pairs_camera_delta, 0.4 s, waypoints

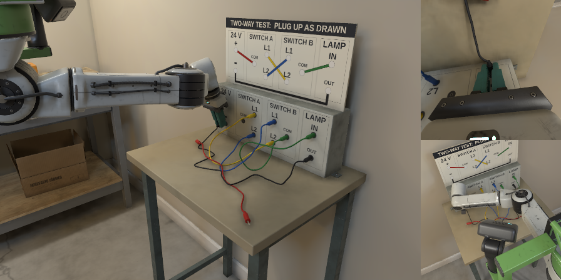R 40 -66 1249, 28 78 56, -63 -29 72, 12. Base. Camera 499, -2 -92 -40

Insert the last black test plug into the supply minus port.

position x=+13 y=-7 z=+9 rotation rx=+0.3 ry=+0.2 rz=-0.5 grip=-11 | base forward=+0 left=+0 turn_left=+0.0
